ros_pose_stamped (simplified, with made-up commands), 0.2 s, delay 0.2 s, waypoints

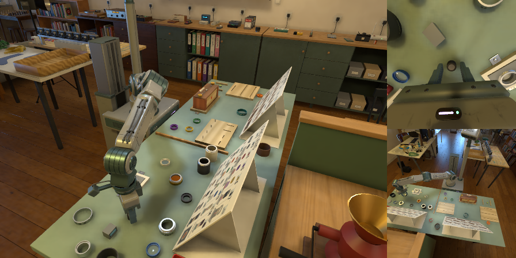R 409 -586 21, 0 0 -100, -81 59 0, 42. Base. Camera 796 -965 680, -34 77 -54, 91 42 2
pose: {position: {x: 0.4090, y: -0.5857, z: 0.0205}, orientation: {x: -0.453, y: 0.891, z: 0.000, w: 0.002}}
gripper: {position: 0.0419}
base: {forward: 0.0000, left: 0.0000, turn_left: 0.000}

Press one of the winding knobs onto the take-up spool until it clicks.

pose: {position: {x: 0.4090, y: -0.5857, z: 0.0185}, orientation: {x: -0.453, y: 0.892, z: -0.001, w: 0.001}}
gripper: {position: 0.0019}
base: {forward: 0.0000, left: 0.0000, turn_left: -0.001}
